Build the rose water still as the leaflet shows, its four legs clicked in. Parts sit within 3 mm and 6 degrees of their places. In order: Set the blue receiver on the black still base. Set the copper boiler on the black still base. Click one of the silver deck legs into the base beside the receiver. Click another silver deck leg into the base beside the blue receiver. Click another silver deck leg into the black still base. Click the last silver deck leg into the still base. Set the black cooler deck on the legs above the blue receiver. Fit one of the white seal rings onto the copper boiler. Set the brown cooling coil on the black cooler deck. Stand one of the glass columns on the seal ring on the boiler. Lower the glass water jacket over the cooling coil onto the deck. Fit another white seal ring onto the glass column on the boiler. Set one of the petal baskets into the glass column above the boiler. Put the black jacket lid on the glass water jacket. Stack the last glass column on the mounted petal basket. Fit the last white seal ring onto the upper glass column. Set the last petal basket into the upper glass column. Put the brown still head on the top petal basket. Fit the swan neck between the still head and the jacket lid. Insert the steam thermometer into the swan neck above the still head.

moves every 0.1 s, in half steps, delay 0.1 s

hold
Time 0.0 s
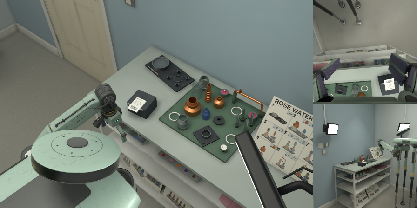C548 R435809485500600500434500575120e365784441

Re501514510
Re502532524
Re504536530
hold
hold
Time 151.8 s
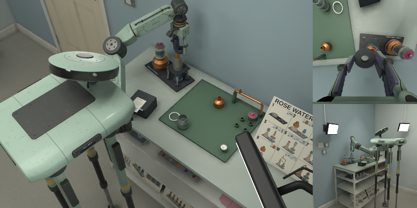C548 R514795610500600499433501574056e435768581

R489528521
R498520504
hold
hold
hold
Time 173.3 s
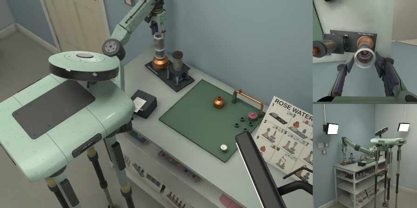C548 R487799646500600500433500574056e433774584

R498510500
R498512500
R500512500
R500512500
R500512500
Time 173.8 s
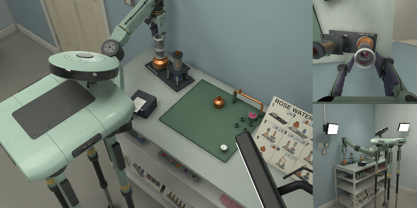C548 R487802646500600500433500574056e431776584

R500512500
R502512500
R502510500
R500510500
R498508500
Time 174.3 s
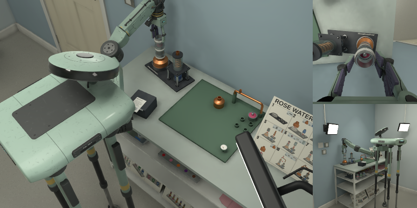C548 R487805646500600500433500574056e430778585

hold
R500504500
R500500500
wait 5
R500500500500500500516
hold
hold
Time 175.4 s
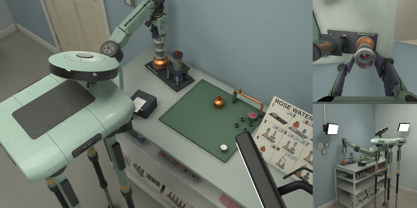C548 R487805646500600500433500574057e430778585

hold
hold
hold
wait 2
R500480500
R504456496
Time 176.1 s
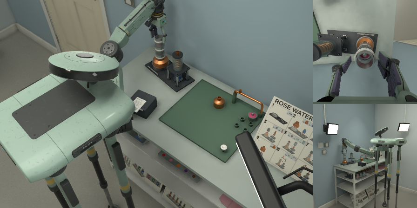C548 R487805646500600500433500574072e430778585

R519440477500498500500
R533440456
R548458437500496500500e505472488
R559478422500494500500
R561500416500494500500
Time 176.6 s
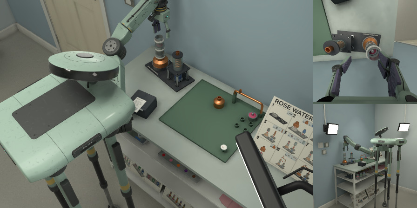C548 R494792637500600500432500573072e434771582

R563512416500494500500e500504502
R563520418498494500500e506502502
R563522418498494498500e514504503
R565526418498492498500e520508505
R567526419498492500500e530508504
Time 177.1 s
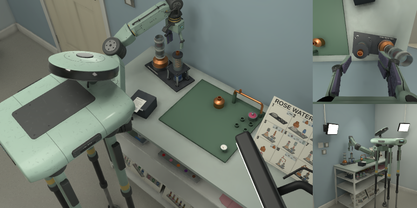C548 R512796612500600501427500568072e436771583

R567526423498492500500e534502502
R569526423498492498500e540500499
R571526423500492498500e546502499
R571526423500492500500e554502496
R573526425498492500500e558502494
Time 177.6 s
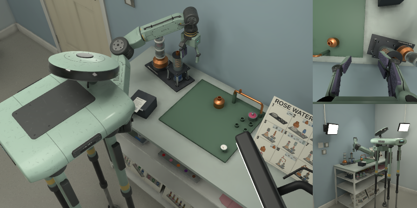C548 R529802593500600501422500563072e445772583

R574524429498492498500e562502492
R578526429500492498500e565502488
R578526431500492498500e571502483
R578526433500492500500e573506479
R578524433500492500500e577506475
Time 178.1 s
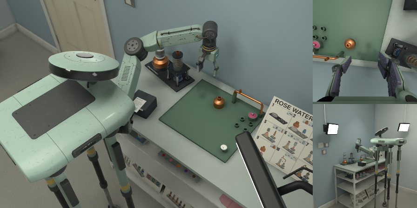C548 R551810572500600500417500556072e467772578

R578524435500492498500e574508473
R580524437500492498500e576510467
R582526439500492498500e580512461
R584526438500494498500e581514455
R582528441500494498500e577516451
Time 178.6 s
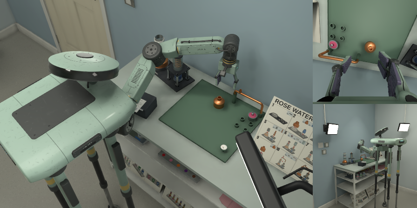C548 R571816556500600500414500550072e484774570

R582530441500494498500e579520445
R581536445500494498500e572524441
R577544447500494498500e568528439
R567556454e559532446
R554562464502496498500
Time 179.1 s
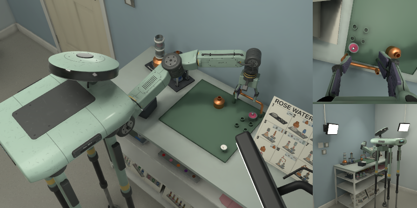C548 R593825540499600499411500545072e505780554

R533560478
R515548491
R506528500
hold
hold
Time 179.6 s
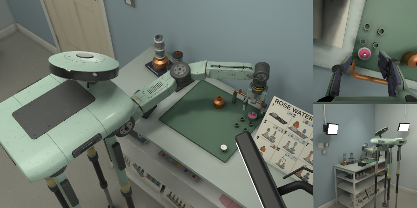C548 R601838534500600500410500544072e512788549

hold
hold
R500508500500500500460
R502518500500498500460
R502528502500498500460
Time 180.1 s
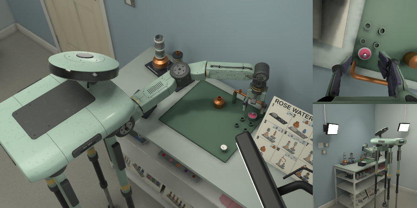C548 R601840535500600500410500543068e512789549

R502530500500500500461
R500528500
R500520500
hold
hold
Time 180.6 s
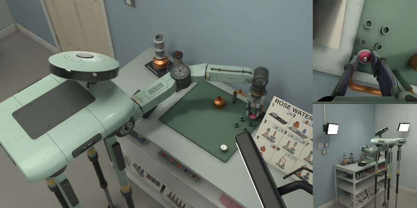C548 R601846535500600500410500543030e512792550

hold
R500500500500500500471
hold
hold
hold
hold
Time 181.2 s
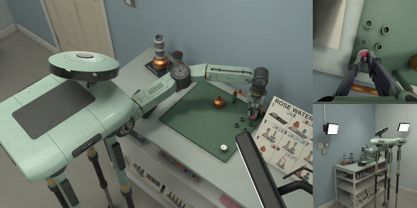C548 R601846535500600500410500543012e512792550

hold
hold
hold
hold
hold
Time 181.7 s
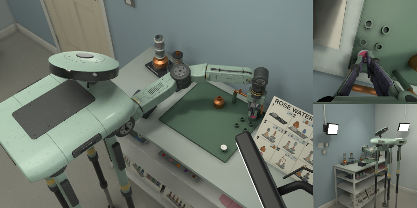C548 R601846535500600500410500543010e512792550

R500490500
R498474500e500482496
R492450505e496470498
R483428511e488462505
R467416522e475454518
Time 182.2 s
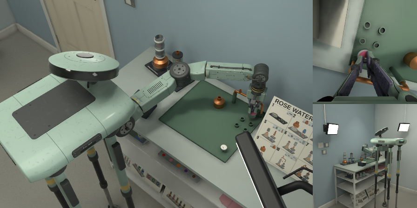C548 R600838535501600500410500543009e512788550

R452416535
R437424546498500502500
R425434553
R419448555e427466555
R418456557e423468551
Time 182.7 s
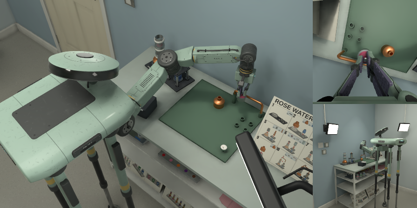C548 R584818547501600500410501543009e499777560

R416462560e421476547
R412466564e415482546
R412468566e417484542
R412468568e416486536
R414470568e420490529
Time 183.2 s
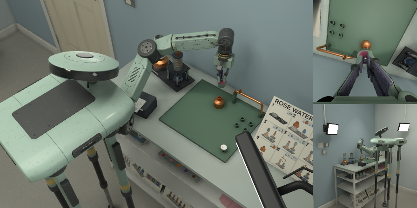C548 R561808563501600500410501543009e477771573

R418470569e423492523
R419470573e425492519
R421470573e429494515
R421470575e431494511
R425470577e440496508
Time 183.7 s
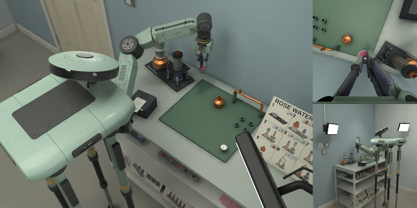C548 R537799585501600500410501543009e452768580

R427470577e444496504
R425470581e450496501
R427470581e456496499
R431470581e466496498
R433470581e476494498
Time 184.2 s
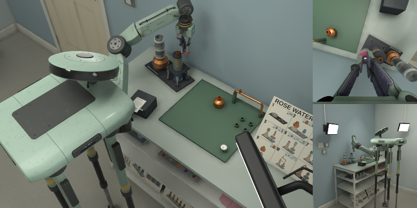C548 R519791604500600499410501543009e441767581

R433470585e482492495
R435470584e487488491
R435470584e495476486
R435474586e505474486
R436482588e515482487
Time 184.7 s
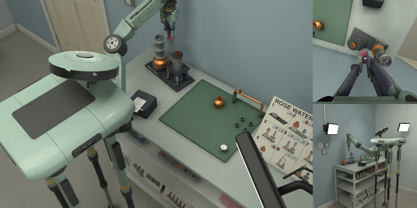C548 R499782629500600499410501543009e437762578

R439500584e518494495
R445522576e510510505
R461538555e497518510
R482544529
R497532508
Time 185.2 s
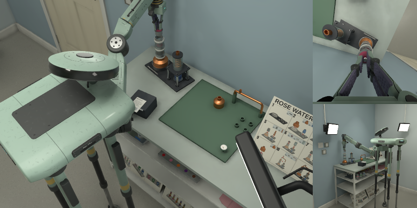C548 R487787645500600499410500543009e440764579

R500514500
hold
hold
hold
R504502500
R504504500
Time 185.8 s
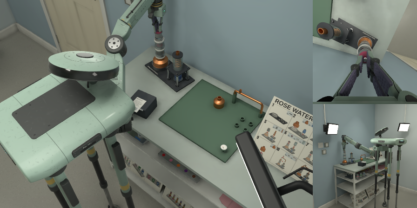C548 R487790646500600500410500543009e437766580

R504506500
R502510500
R500510500
R500510500
R500510500
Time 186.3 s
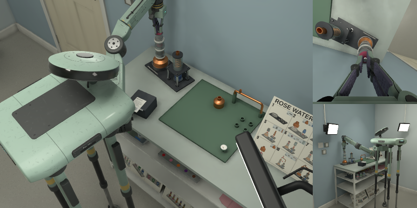C548 R487792645500600500410500543009e436766580

R500510500
R500510500
R500512500
R500512500
R500510500
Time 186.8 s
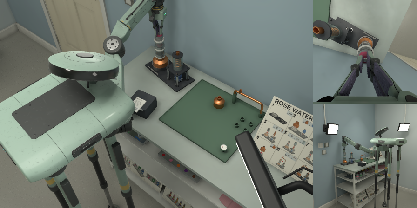C548 R487796646500600500410500543009e434768581

R500510500
R500510500
R500510500
R500510500
R500508500
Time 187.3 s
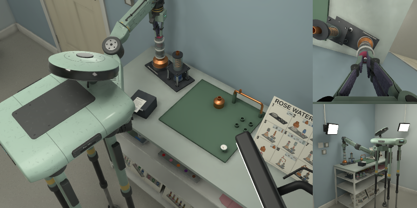C548 R488798646500600500410500543009e433769582

R500500500
hold
hold
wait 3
R500500500500500500517
hold
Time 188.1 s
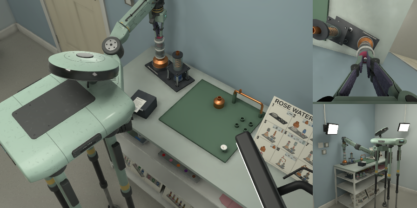C548 R488798646500600500410500543009e433769582

hold
hold
hold
hold
hold
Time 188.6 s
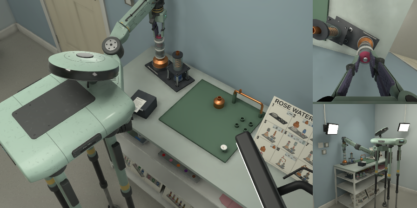C548 R488798645500600500410500543027e433769582

hold
R500478500500500500540
R506458496500500500540
R524448474500500500540
R543454451500500500540
R558476434500500500535e501480490
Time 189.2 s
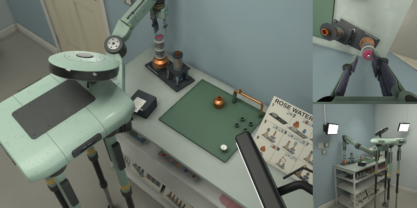C548 R492789640500600500410500543048e437765580

R567500423e495488492
R569518423e496498498
R571526423e500502500
R569530423
R569530421
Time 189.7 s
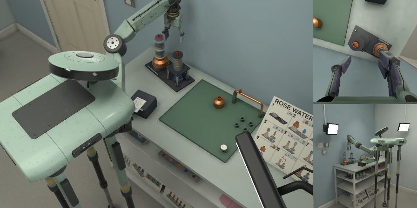C548 R511793620500600500410500543074e437764579

R571530421e520506503
R569530423e526502500
R567530425e532502500
R567530425e536504500
R567530425e542506499
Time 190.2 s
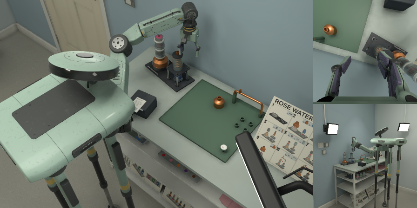C548 R529801599500600500410500543074e445765579

R569532421e548506499
R569532423e550506497
R567536425e554512496
R567542425e560534502
R564544430e560540502
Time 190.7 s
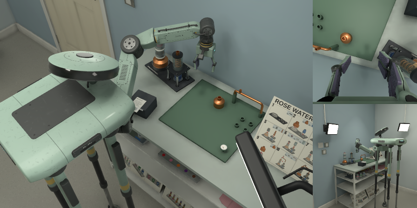C548 R546809580500600500410500543074e456767579

R562552432e558530496
R558562436
R547570447
R535576460
R521566477
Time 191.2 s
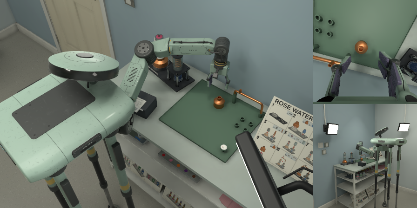C548 R562828563499600500410500543074e473778578

R509548489e504516504
R502526498
hold
R500500500
hold
R500502500
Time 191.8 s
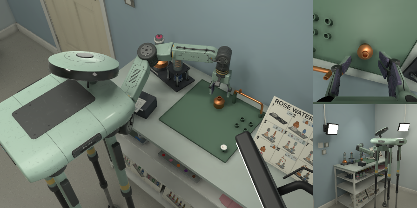C548 R563835561500600500410500543074e474780578

R500512500
R500524500
R500538500500502500500
R498550500
R498554500
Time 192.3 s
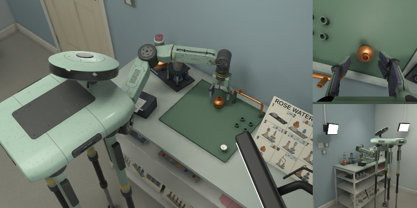C548 R563841561500600500410500544074e474783579

R500550500e498520506
R500538500e500508502
R500526500e500508502
R500512500
R500504500
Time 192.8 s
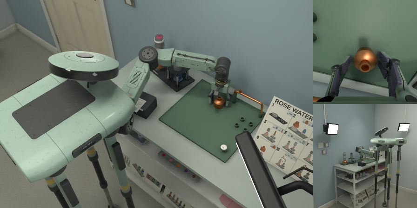C548 R563852561500600500410500544074e474788581

hold
hold
R500500500500500500474
hold
hold
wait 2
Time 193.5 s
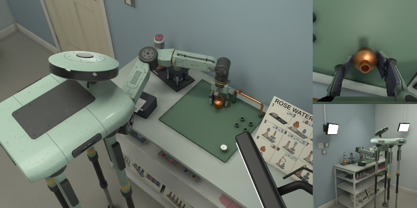C548 R563852561500600500410500544057e474788581

hold
hold
hold
R500490500
R500474500
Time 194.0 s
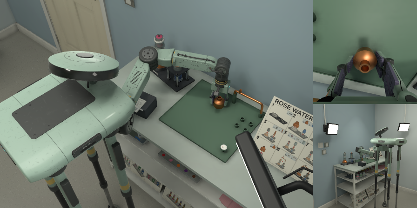C548 R563852561500600500410500544057e474788581

R496450506
R491426515
R484414529e482458495
R477408544e474454496
R468416558
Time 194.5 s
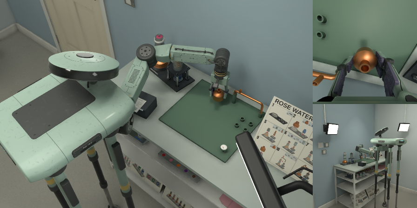C548 R561837565500600500410500544057e472781580

R462424569
R457434575
R455442579e464478502
R451446585e462478500
R450450587e464482500
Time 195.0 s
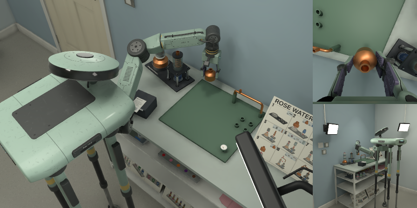C548 R549816585500600499410501544057e460773581

R445454586e466486502
R443454582e468486500
R439456578e470488500
R435456576e470486498
R431454575e470484496
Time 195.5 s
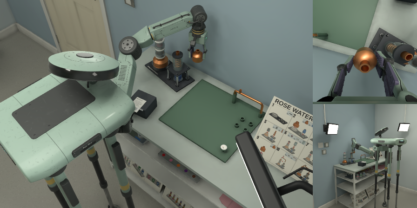C548 R533803608500600499410501544057e451770581

R430454571e472486494
R426456567e474486494
R422456563e476484494
R420456561e477484491
R418456561
